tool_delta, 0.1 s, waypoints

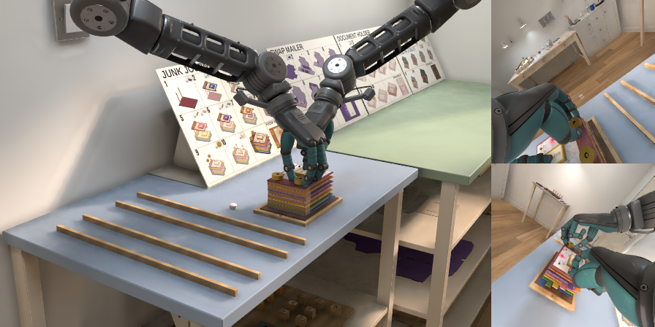R 154 418 1268, -9 99 -13, -58 -16 -80, 0, tips 33 78 95, 29 110 121, 5 40 64, -10 38 59. L 111 406 1133, -1 100 -1, -80 0 61, 21, tips 15 -28 124, 24 -63 125, 6 -65 125, -10 -42 56. Base. Camera 496, 0 32 95, 100 0 0

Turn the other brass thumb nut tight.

R501498504502500501500t500500500i499492503r500499500 L499500500500500428509t500503500i500494500m500495500r500501505 B500500500
